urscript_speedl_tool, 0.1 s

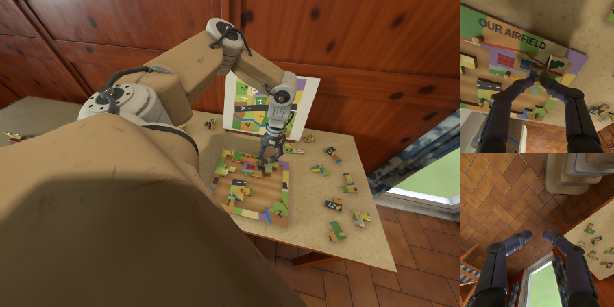R 433 295 -217, 0 100 0, -51 0 86, 18, tips 0 -17 146, 0 17 147. L 162 536 390, 2 99 -13, 99 0 13, 7, tips 0 12 146, 0 -11 146. Base. Head 59 51. Camera 613, 0 78 62, 100 0 0

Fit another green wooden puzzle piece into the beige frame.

speedl(in_tool([0.000, -0.004, 0.001, 0.00, 0.00, 0.00]), a=5) # right
rq_move(219) # right
set_thumb([0.000, 0.000, 0.000]) # right
set_index([0.000, 0.000, 0.000]) # right
speedl(in_tool([-0.031, -0.001, 0.070, 0.04, 0.03, 0.32]), a=5) # left
rq_move(255) # left
set_thumb([0.000, 0.000, 0.000]) # left
set_index([0.000, 0.000, 0.000]) # left
set_base([0.000, 0.000, 0.00])
set_head([0.00, 0.00])
